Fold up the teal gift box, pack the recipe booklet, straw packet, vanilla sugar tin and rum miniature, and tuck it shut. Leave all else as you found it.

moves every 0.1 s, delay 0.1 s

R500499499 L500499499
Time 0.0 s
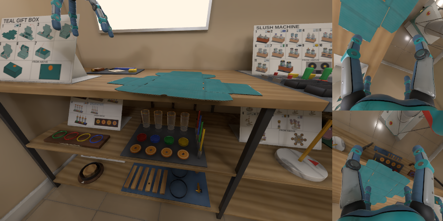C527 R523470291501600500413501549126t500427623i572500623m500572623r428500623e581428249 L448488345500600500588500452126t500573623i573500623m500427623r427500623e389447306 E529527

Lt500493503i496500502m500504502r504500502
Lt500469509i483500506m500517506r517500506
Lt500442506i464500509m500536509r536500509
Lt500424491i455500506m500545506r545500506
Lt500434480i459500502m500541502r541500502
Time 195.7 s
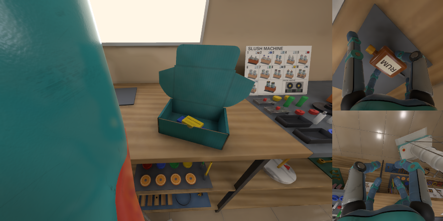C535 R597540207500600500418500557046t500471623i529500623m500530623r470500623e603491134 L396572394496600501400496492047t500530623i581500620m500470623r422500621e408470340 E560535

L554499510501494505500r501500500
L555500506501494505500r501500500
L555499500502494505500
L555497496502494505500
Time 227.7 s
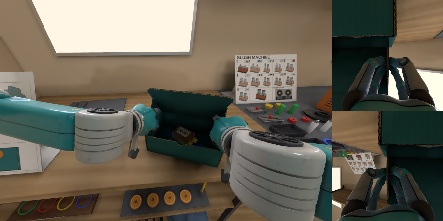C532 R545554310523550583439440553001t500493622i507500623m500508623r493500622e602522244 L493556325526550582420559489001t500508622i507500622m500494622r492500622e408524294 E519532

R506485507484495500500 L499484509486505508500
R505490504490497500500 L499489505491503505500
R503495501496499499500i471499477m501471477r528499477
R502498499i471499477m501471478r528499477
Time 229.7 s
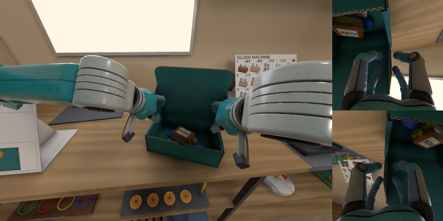C532 R546551312518563575437448558038t500474622i526500623m500525623r474500622e604516247 L493552327526563573416551485038t500526623i525500623m500475623r474500623e408518298 E519532

Lt500499500
hold
hold
R499490491500499499500t500492500i508500500m500508500r493500500 L495490493501500501500
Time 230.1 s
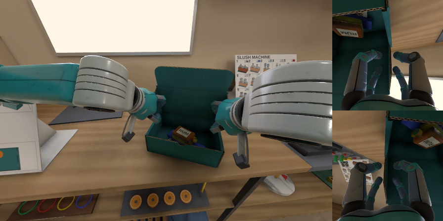C532 R546551312518563575437448558038t500474623i526500623m500526623r474500623e604516247 L493552327526563573416551485038t500526623i526500623m500474623r474500623e408518298 E519532

R499482483499498499500t500484500i516500500m500516500r484500500 L490482485500500502500
R498478479499498499500t500477500i523500500m500523500r477500500 L490478481
R498479480498498498500t500475500i527500500m500527500r473500500 L491480483499501502500
R503482487497494494500t500474500i528500500m500528500r472500499 L489485495497506506500
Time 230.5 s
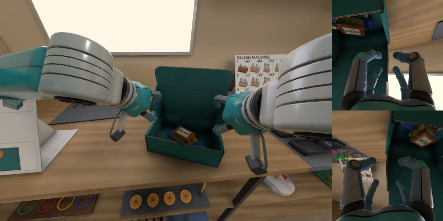C532 R545543304517564575434451557083t500451623i547500623m500547623r453500624e606514247 L489544320525564572414549486038t500525623i526500623m500474623r474500623e406516299 E519532

R509485494495490489500t500477500i525500500m500526500r474500499 L487489507495511509500
R512487498495488486500r483500499 L487491512494513511500
R512487498495488486500 L486492512494514512500
R512486497494488486500t500498500 L486491512494514511500
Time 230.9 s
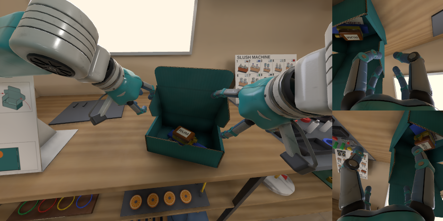C532 R550537302517566573418469547126t500428623i572500623m500573623r427500623e612505249 L484541324526574562406534499038t500525623i526500623m500474623r474500623e398504302 E519532

R512486496494489486500e511472505 L486491512493514511500
R512487497495489486500e511473503 L487492513493514512500
R512487498495488486500 L487492513494514512500
R511487499494488486500 L487492512494514511500
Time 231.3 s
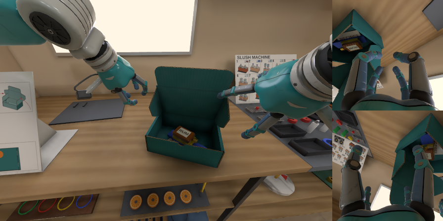C532 R555532301519568571406491533126t500427623i572500623m500573623r427500623e617494250 L478538330524584549403518517038t500525623i526500623m500474623r474500623e393491303 E519532

R509488501494488487500 L487493512493514511500
R507490506495487488500 L491498514493515509500
R505492510495486488500 L496504515494517507500
R505492511495486488500 L499507515494518505500
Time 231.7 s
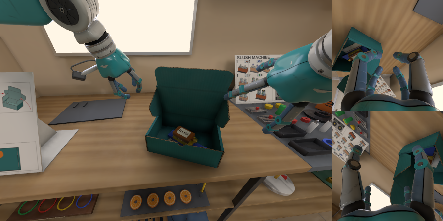C532 R558528304518571568402512514126t500427623i572500623m500573623r427500623e619485250 L474538335522591535408507538038t500525623i526500623m500474623r474500623e392484304 E519532

R505491511495487488500 L501509515494518504500
R505491511495487488500 L502510516494518504500
R505492511495486488500 L503510516494518504500
R505492511495486488500 L503510516494518504500
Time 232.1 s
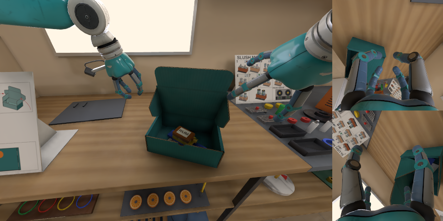C532 R561525309517572567405531492126t500427623i572500623m500573623r427500623e620477251 L475543342523595519421507561038t500525623i526500623m500474623r474500623e395484306 E519532

R506491511495486487500 L502510516495518504500
R506491511495486487500 L502510515495518504500
R505491511496488489500 L502511515494518504500
R503494506497493493500 L502510515494518504500
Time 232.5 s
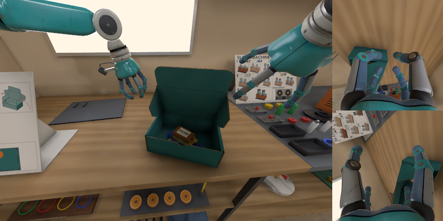C532 R563522314518574565416546471126t500427623i572500623m500573623r427500623e619470251 L476549349521598504439510579038t500525623i526500623m500474623r474500623e404487310 E519532

R501497501499497498500 L502509514495516503500
R500499499 L501505508497510502500
L501501502499504501500
hold
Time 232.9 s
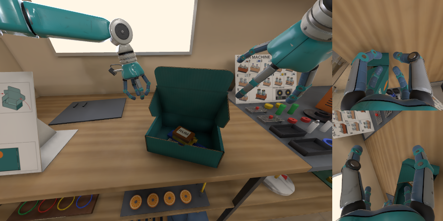C532 R563522315517574565418547468126t500427623i572500623m500573623r427500623e620469251 L476551353517598495452512587038t500525623i526500623m500474623r474500623e410488312 E519532

hold
hold
Re501515499
Re502533498 Le499498500
R499499499e500541497
